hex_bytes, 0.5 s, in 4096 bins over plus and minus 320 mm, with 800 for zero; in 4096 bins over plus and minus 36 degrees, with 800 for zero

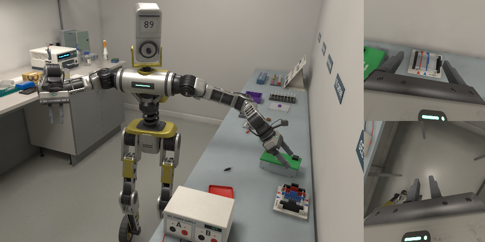R -499 519 1114, 12 90 -42, -96 0 -28, 24. L 470 639 1067, 67 67 -30, -41 0 -91, 100. Base. Camera 833, 1 41 91, 100 -3 0

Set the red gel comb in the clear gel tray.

done
